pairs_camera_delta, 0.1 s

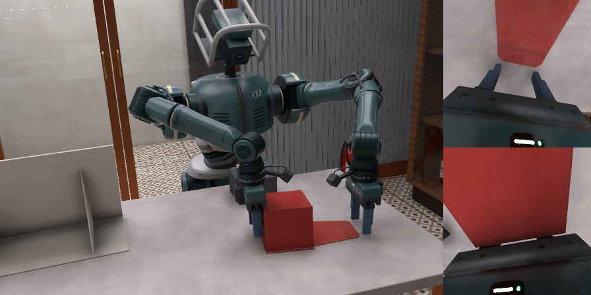R 84 195 1081, 9 94 33, 9 32 -94, 54. L 353 189 1102, 5 94 34, -9 -33 94, 65. Base. Camera 571, -6 -95 -32

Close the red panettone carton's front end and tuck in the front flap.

R: position x=+0 y=+0 z=+0 rotation rx=+0.0 ry=+0.0 rz=+0.2 | L: position x=+3 y=+8 z=+4 rotation rx=-0.6 ry=+0.0 rz=+0.1 grip=-10 | base forward=+0 left=+0 turn_left=+0.0
